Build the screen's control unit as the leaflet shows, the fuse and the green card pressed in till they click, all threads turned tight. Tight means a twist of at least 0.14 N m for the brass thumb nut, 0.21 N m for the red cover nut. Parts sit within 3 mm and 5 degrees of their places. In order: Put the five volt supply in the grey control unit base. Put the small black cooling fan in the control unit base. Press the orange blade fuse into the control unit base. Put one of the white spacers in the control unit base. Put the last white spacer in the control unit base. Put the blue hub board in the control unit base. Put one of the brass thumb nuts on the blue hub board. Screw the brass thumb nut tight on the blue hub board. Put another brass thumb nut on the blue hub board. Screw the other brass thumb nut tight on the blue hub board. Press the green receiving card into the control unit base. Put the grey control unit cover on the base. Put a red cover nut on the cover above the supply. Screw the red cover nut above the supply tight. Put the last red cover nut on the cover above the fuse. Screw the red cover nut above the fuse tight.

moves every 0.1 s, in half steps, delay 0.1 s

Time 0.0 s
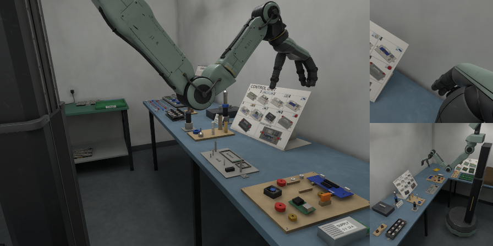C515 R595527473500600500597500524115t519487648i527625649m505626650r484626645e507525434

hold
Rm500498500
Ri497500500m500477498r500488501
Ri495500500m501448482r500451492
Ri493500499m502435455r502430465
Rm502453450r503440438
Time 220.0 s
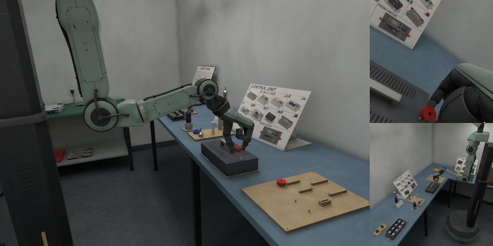C515 R545581467501600499597499524011t519535648i521577650m508554575r487551567e434538433

R471478605503466501500
R473478605503466501500
R473478605503468501500
R473482607502468499500
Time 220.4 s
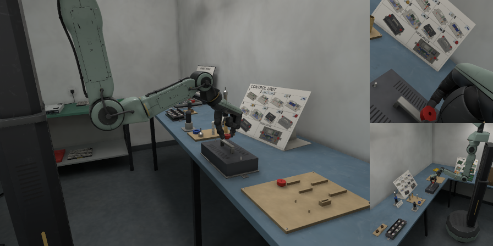C515 R540577487501600500590499545011t519535648i521577650m508554575r487551567e437538435

R471488607502468499500
R475506600503470501500
R478536584503474501500
R484552558503482501500
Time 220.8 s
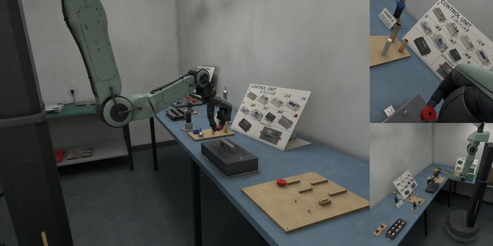C515 R534577509502600500577499564011t519535648i521577650m508554575r487551567e442537439

R492552526503492501500
R500538506
R502520499
hold
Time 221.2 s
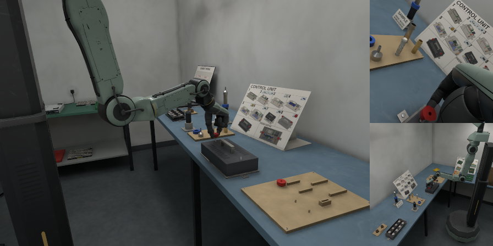C515 R532587515501600501573499568011t519535648i521577650m508554575r487551567e443537441

hold
Rt502511498
R500502500
R499506498
R499508498499498498500
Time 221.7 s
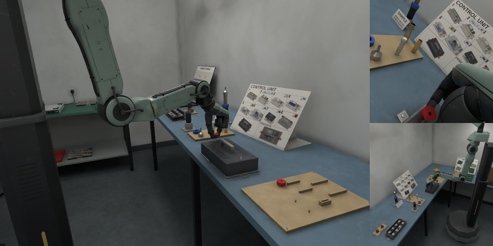C515 R533587515501600501573498568011t520535648i521577650m508554575r487551567e443537441

R500510500
R498510501
R500510500
R500510500
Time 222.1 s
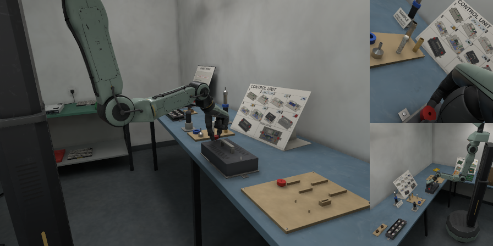C515 R532589515502600501573498569011t520535648i521577650m508554575r487551567e442537440

R500506500
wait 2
Rt501506499i501494499
Rt500501500i500499500
Rt500499500i500501500
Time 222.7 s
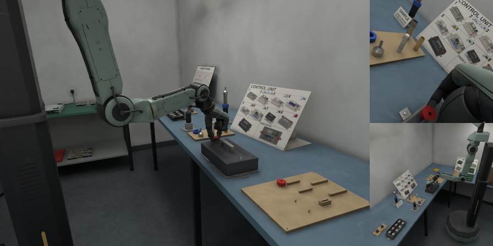C515 R532590515502600501573498569012t520534649i521578650m508554575r487551567e442537440

hold
Rt500499500i500501500
Rt500499500
Rt500495500i499504500
Rt500494500i499506500m500499506r500498505
Rt500496500m500499507r500497508
Rm500501509r500497508
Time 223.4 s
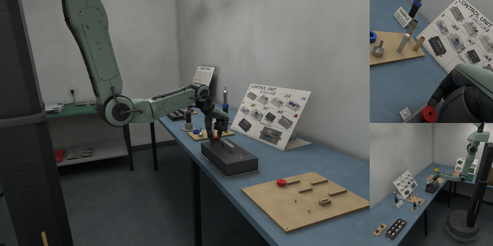C515 R532590515502600501573498569021t519528649i520583650m508553578r487550570e442537440

Rm500500507r500499507
Rm500500506
Rm500499504r500500503
hold
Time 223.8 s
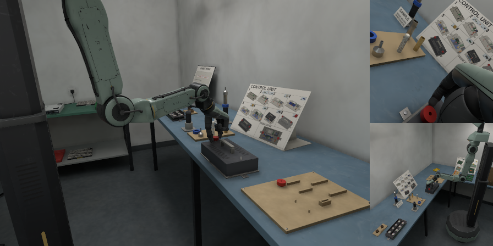C515 R532590515502600501573498569022t519528649i520585650m508553587r487548578e442537440

R503498490m500500502r500500501
R507496472499500503500
R503494459
R487496456499500503500
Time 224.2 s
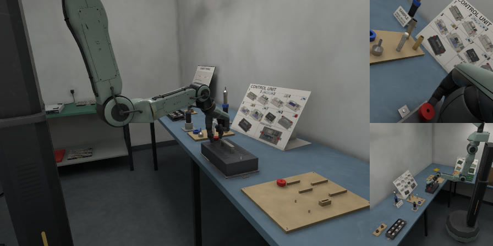C515 R533590512501600500573499569022t519528649i520585650m508552589r487548579e442537440

R472500463
R469500479
R472500497
R474502517
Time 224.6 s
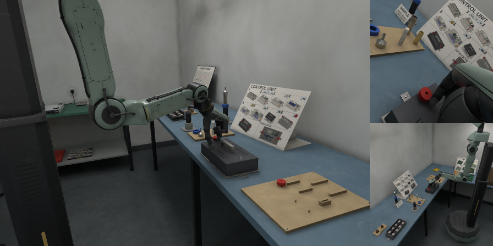C515 R529589504500600500573500568023t519528649i520586650m508553590r487548580e436538436

R475502532i500498500
R476502542
R486502545i499508501
R502504544i498510501
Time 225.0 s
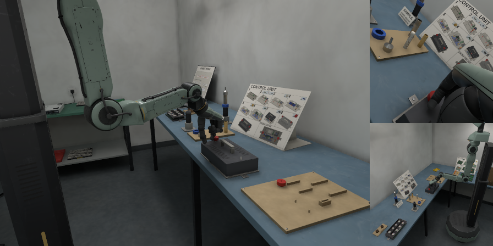C515 R523589510500600500573500568018t519528649i521577649m508553590r487548580e435538435

R518502534i498510501
R525500517i499504500
R527498499i500499500
R523498481
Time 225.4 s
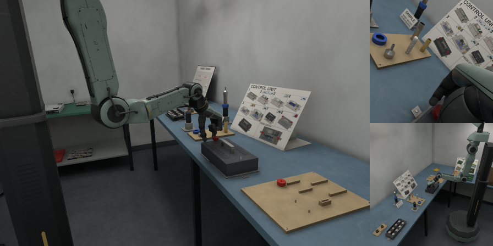C515 R526590516500600500573500569023t519528649i519587650m508553590r487548580e440537439

R522498471
R522500465i500496500
R514502461i500493499
R497502461i500491499
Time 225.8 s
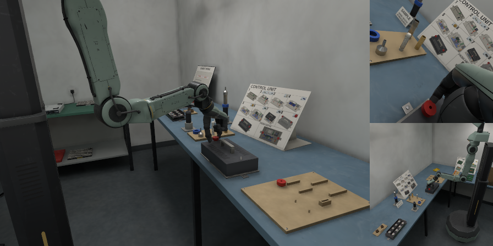C515 R531590511500600500573500569025t519528649i519591651m508553590r487548580e441537439

R483500468i501491499
R475500481i501494499
R474500498
R474502517i500499500
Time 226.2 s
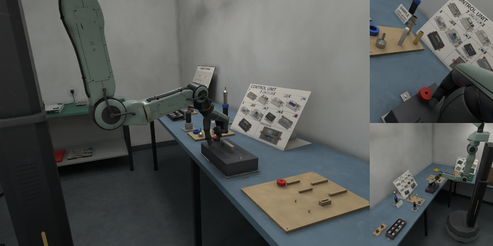C515 R529590504500600500573500568021t519528649i520582650m508553590r487548580e436538436

R477502531i499502500
R478502539i499506501
R486502541i498510502
R502502542i498511502
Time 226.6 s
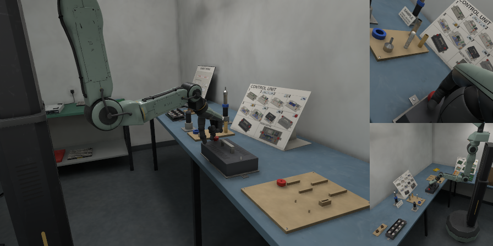C515 R523590509500600500573500568017t519528649i521576648m508553590r487548580e435538435

R518502534i498511502
R525500519i499505500
R527498499i500499500
R523500480
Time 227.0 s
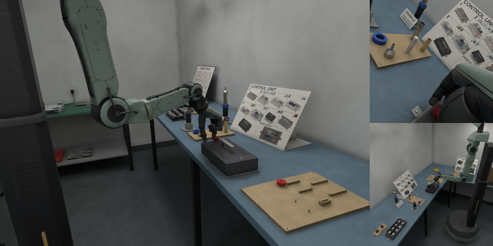C515 R526590516500600500573500569023t519528649i519588651m508553590r487548580e439538439

R522498471
R522500465i500496499
R514502461i500492499
R499500460i500491498
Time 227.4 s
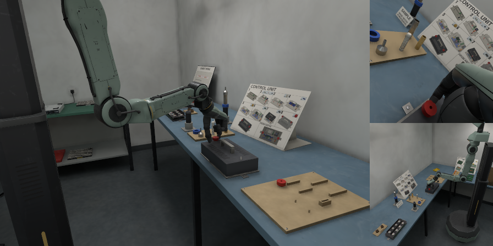C515 R531590511500600500573500569025t519528649i519591651m508553590r487548580e441537439

R484500467i501491499
R475500481
R472500499
R474502517
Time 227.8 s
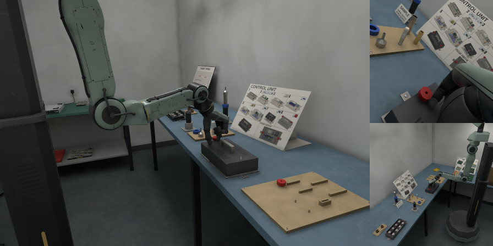C515 R529590504500600500573500568020t519528649i520582650m508553590r487548580e436538436

R477502531i499502500
R478502539i499506501
R485502535i498510502
R495502521i498511502
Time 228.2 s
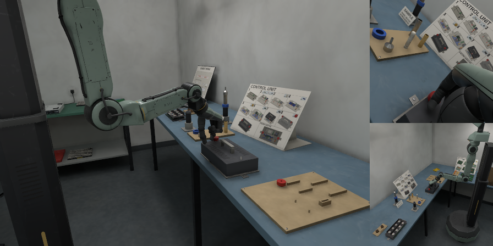C515 R523590510500600500573500568018t519528649i521577649m508553590r487548580e435538435

R502502506i498511501
Ri499508500
Ri499507500
R508498506
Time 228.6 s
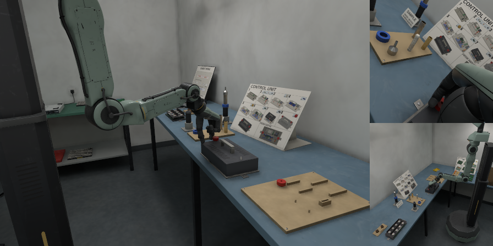C515 R522590512500600500573500569021t519528649i520584650m508553590r487548580e435538435

R513498521i498506501
R520500527
R525500519
R528498501i500499500
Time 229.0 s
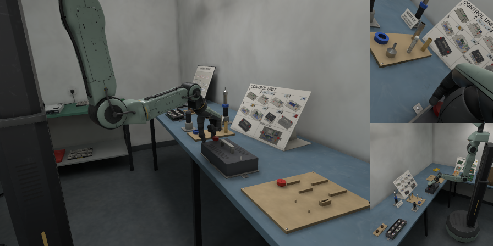C515 R524590515500600500573500569024t519528649i519589650m508553590r487548580e438538438

R523500481i500495499
R522500471i501495499
R521500468i501494499
R513500464i501492499
